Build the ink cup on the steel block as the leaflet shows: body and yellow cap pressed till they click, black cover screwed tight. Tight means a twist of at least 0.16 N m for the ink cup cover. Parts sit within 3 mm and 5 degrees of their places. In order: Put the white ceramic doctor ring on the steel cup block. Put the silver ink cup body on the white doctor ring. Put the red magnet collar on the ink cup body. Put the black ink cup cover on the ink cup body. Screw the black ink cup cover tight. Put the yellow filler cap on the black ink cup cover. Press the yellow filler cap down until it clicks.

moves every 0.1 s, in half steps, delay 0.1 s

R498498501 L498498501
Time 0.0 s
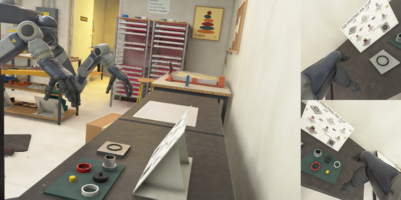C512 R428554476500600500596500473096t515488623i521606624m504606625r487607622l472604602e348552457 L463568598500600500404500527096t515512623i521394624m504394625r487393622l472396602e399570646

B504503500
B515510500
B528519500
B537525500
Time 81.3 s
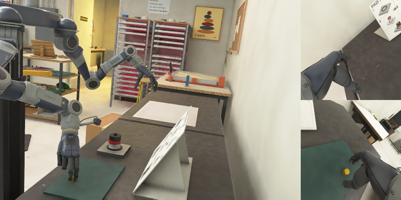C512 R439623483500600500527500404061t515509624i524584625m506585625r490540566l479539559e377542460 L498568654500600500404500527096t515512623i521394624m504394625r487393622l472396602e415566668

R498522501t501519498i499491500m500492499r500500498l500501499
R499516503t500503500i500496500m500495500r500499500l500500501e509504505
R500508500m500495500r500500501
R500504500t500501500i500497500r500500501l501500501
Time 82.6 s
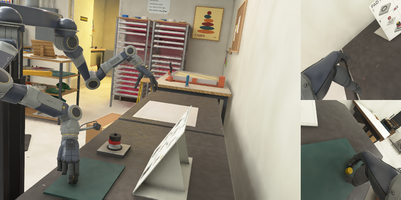C512 R439628483500600500528500404030t515524624i524568625m506570625r490540566l479539560e378544462 L498568654500600500404500527096t515512623i521394624m504394625r487393622l472396602e415566668

Rt500503500i500495500m500496500
Rt500503500i500495500m500496500
Rt500503500i500495500m500496500
Rt500504500i500495500m500496500
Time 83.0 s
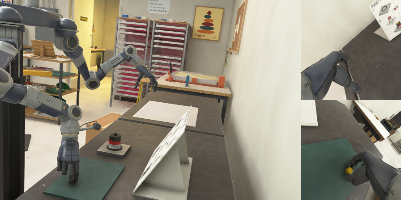C512 R439628483500600500528500404021t515527624i524562625m506565625r490540566l479539560e378544462 L498568654500600500404500527096t515512623i521394624m504394625r487393622l472396602e415566668

Rt500504500i500495500m500496500
Rt500499500i500499500m500496500
Ri500500499m500498500
Rt500506499i499497499r500500499l500500499
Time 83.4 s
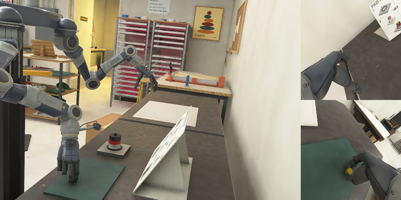C512 R439628483500600500528500404017t515528625i524559626m506561625r490540566l479539560e378544462 L498568654500600500404500527096t515512623i521394624m504394625r487393622l472396602e415566668

Rt501512497i499494498m500498498r500500497l500500497
Rt501510498i499495499m500499499
R498498501t501509498m500497499r500500497l501500497
R498488501500492500500i499494498m500497499r500500497l501500498
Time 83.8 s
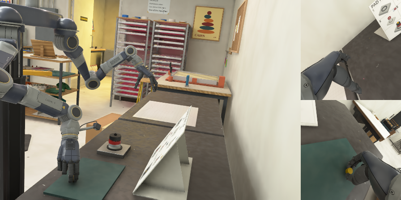C512 R439628483500600500528500404015t515530624i524559625m506561625r490540564l479539557e378544462 L498568654500600500404500527096t515512623i521394624m504394625r487393622l472396602e415566668

R499476503500484500500r500500497l501501498
R501460508499478498500m500496498r500500497l500500498
R506448521499474498500r500500497l500500498
R517450552500472500500e527472498
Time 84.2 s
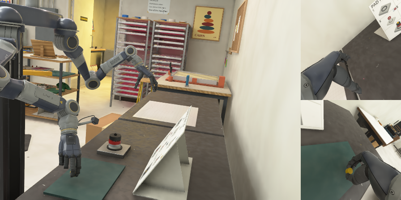C512 R439621484500600500540500408015t515530624i524558625m506561625r490540560l479540554e377540459 L498568654500600500404500527096t515512623i521394624m504394625r487393622l472396602e415566668

R526460580500472500500m500497499r500501497l500501498e553486513
R531468593500474500500e564498524
R533472597500474500500e567504531
R534474599500472500500r499501499l500501499e567504537
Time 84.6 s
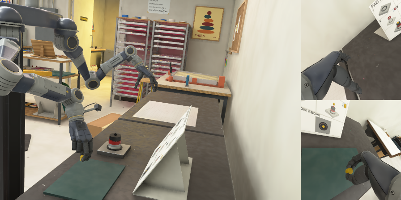C512 R446613501500600500558500419015t515530624i524558625m507561625r491541557l479540552e386536461 L498568654500600500404500527096t515512623i521394624m504394625r487393622l472396602e415566668

R531474597500472500500e565504543
R531474597500472500500e564500545
R533474597502472499500r500502499l500501499e563496550
R535474596502472499500e560494551
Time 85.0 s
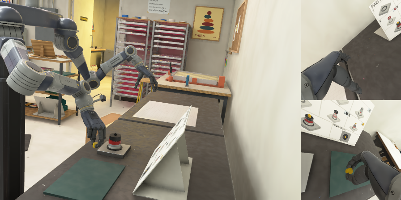C512 R453607523500600499574500433015t515530624i524558625m507561625r490542557l478541551e401537470 L498568654500600500404500527096t515512623i521394624m504394625r487393622l472396602e415566668

R533474597500472500500e557494555
R531474597500472500500e554492558
R532474595502474499500e548492558
R531476591502474499500e542488556
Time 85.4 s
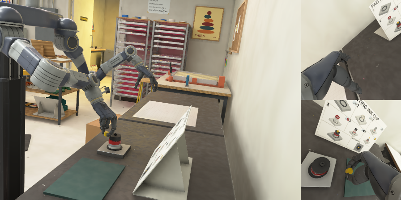C512 R461602545499600499587500450015t515530624i524558625m507561625r490543556l478542551e414535483 L498568654500600500404500527096t515512623i521394624m504394625r487393622l472396602e415566668

R528480584502472499500e535490553
R521492567501476497500e524496542
R514504546501480497500t502510498e514500529
R507512523500486500500t502509498e505502513
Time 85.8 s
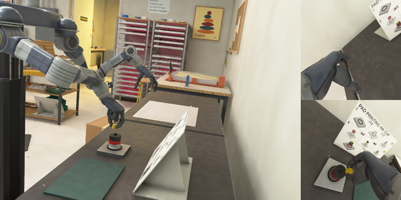C512 R467599562500600500594500467015t515530624i524558625m507561625r490543556l478542551e421533494 L498568654500600500404500527096t515512623i521394624m504394625r487393622l472396602e415566668

R500514506500490500500e501502502
R497510499
hold
hold
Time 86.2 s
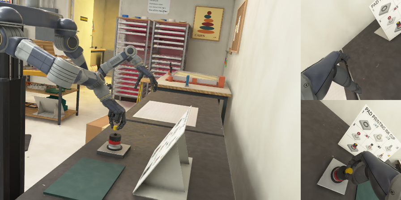C512 R467602564500600499596500473015t515530624i524558625m507561625r490543556l478542551e422534496 L498568654500600500404500527096t515512623i521394624m504394625r487393622l472396602e415566668

hold
R507510497506500515500
R513522495510500530500
R515522494511500537500
R509516496510500535500t502510497i498494498
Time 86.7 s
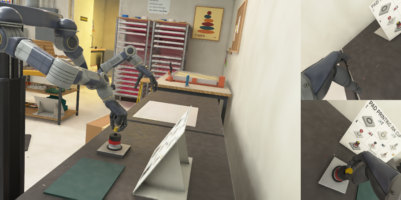C512 R469604563489599503596512473015t515530624i524558625m507561625r490543556l478542551e422535496 L498568654500600500404500527096t515512623i521394624m504394625r487393622l472396602e415566668

R504510498506500521500t502511497i498493498m499496499
R497506499
R494502500
R491500499t501511497m500496498
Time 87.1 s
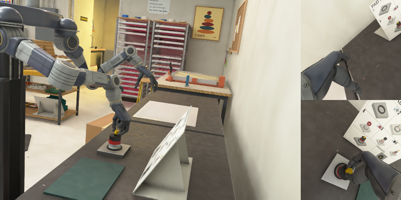C512 R470607563472596508592529474015t516530624i524559626m506561625r490543556l478542551e422536497 L498568654500600500404500527096t515512623i521394624m504394625r487393622l472396602e415566668

R492500501499500498500e502494499
R492500501498500494500
R490500502497500486500t501509498i499493498m500497499
R489502500495500478500t501508498i499494498m500498499
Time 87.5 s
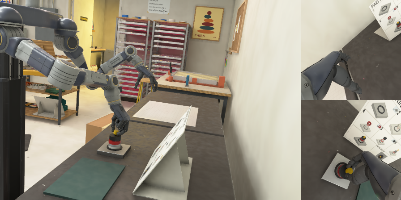C512 R469607563474596507593527474015t515530624i524559626m506561625r490543556l478542551e422535497 L498568654500600500404500527096t515512623i521394624m504394625r487393622l472396602e415566668

R489502500493500473500t501509498i499493498m500497499
R489502500491500473500t501510497i498493497
R494504500493500477500t501512497i498492497m500496498
R496504500495500483500m500495498e502500506
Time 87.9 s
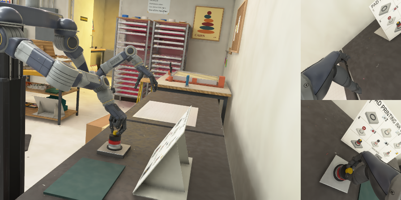C512 R468608564492600502596508473015t515530624i524558626m506561625r490543556l478542551e421537496 L498568654500600500404500527096t515512623i521394624m504394625r487393622l472396602e415566668

hold
hold
Rt501508498i499494498m500498499
hold
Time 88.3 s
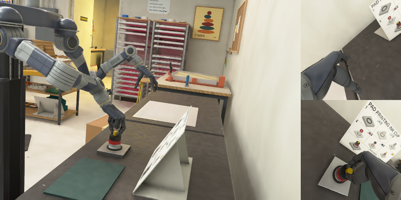C512 R468608564500600500596500473014t515530624i524558625m506561625r490543556l478542551e421537497 L498568654500600500404500527096t515512623i521394624m504394625r487393622l472396602e415566668

Rt501510497i498493498m500497499
R497502499t502515496i498490497m500494498
R499508498t502516495i498490496m500493497
R499514498t502517495i498489496m500492497
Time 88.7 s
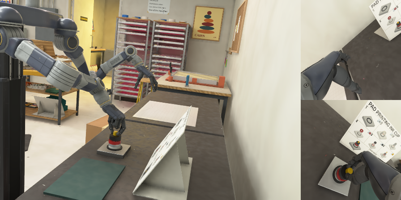C512 R468609564500600500596500473015t515530624i524558626m506561625r490543556l478542551e421537497 L498568654500600500404500527096t515512623i521394624m504394625r487393622l472396602e415566668

R497518499t503520494i498488496
R497522497t503522493i497488496m499492497
R497528497t503525491m499490496
R497530497
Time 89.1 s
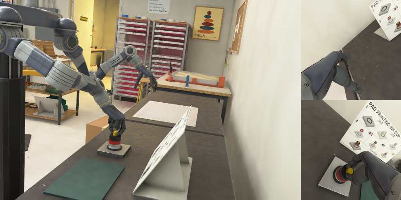C512 R468609564500600500596500473013t514530624i524557625m506560624r490543556l478542551e421537497 L497568654500600500404500527096t515512623i521394624m504394625r487393622l472396602e415566668

hold
R496520495
R496510495
R496502495
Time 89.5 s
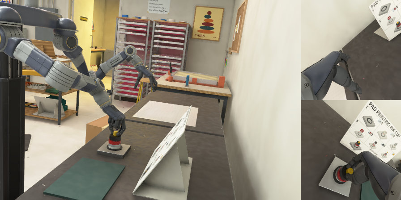C512 R468609564500600500596500473013t513530624i523557625m505560624r490543556l478542551e421538497 L497568654500600500404500527096t515512623i521394624m504394625r487393622l472396602e415566668

R496494495
R497492497
R497492497
Rt502517495i498490496m500493497e503492501
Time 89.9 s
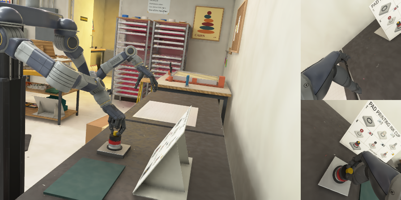C512 R468608564499600500596501473013t514531624i524558626m505560625r490543556l478542551e421538497 L498568654500600500404500527096t515512623i521394624m504394625r487393622l472396602e415566668

Rt502516495
hold
hold
R497486499t502515496i499491497
